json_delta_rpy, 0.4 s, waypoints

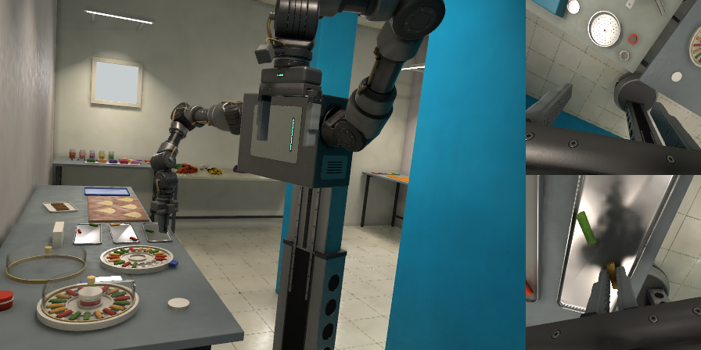R 191 -558 29, 0 0 -100, -98 -20 0, 11. L 488 403 486, 0 0 -100, 0 -100 0, 110. Base. Camera 1010 930 509, -67 -74 -13, -75 66 9

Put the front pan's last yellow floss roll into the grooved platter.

{"right": {"position": {"x": 37.7, "y": 50.4, "z": 30.7}, "rotation": {"roll": 0.0, "pitch": 0.0, "yaw": 0.1}}, "left": {"position": {"x": -0.2, "y": 0.6, "z": -0.1}}, "base": {"forward": 0.0, "left": 0.0, "turn_left": 0.1}}
